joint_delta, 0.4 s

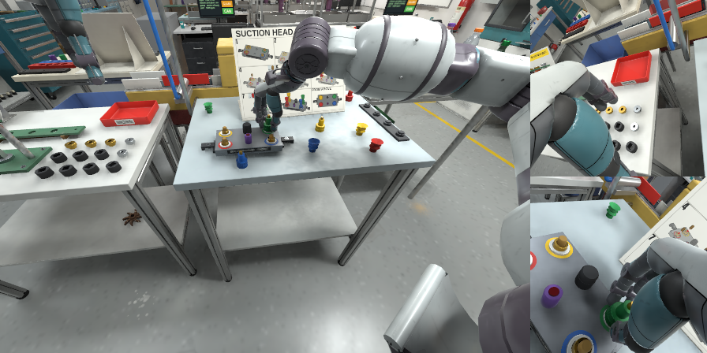R joints 126 82 -84 123 66 -70 50, 671 -406 55, 1 0 -100, 100 -8 1, 19, tips 15 38 152, 35 75 154, 8 79 154. L joints 139 24 -74 99 69 -98 70, 768 -44 265, 0 0 -100, -100 0 0, 119, tips 22 14 152, 30 -130 154, 6 -130 154. Torso joints 283. Base. Camera 241 -50 375, 55 -44 -71, -62 -78 0

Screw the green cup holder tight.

R497483506510456429620485t518532488i496485494m499484493 L500499500500500499501500
